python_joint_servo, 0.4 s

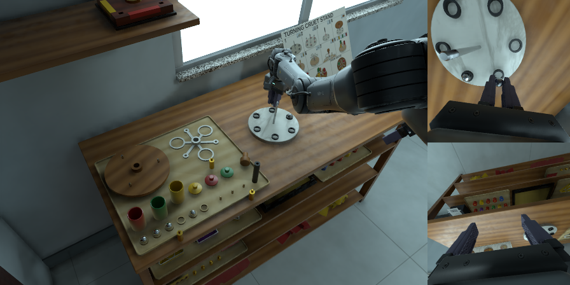R joints -35 19 -16 135 -11 -71 17, 287 -158 144, 40 14 -91, -34 94 0, 94. L joints 41 -5 -8 37 -7 -78 -43, 629 156 67, 0 0 -100, 85 52 0, 18. Torso joints 568. Base. Camera -324 625 923, 67 -15 -73, -22 -98 0
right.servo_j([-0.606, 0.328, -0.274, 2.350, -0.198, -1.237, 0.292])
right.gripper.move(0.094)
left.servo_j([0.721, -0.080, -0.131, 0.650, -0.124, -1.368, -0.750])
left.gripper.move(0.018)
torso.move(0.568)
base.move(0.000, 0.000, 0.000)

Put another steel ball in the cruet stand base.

right.servo_j([-0.606, 0.327, -0.273, 2.350, -0.200, -1.237, 0.292])
left.servo_j([0.753, -0.084, -0.136, 0.553, -0.115, -1.304, -0.755])
left.gripper.move(0.000)
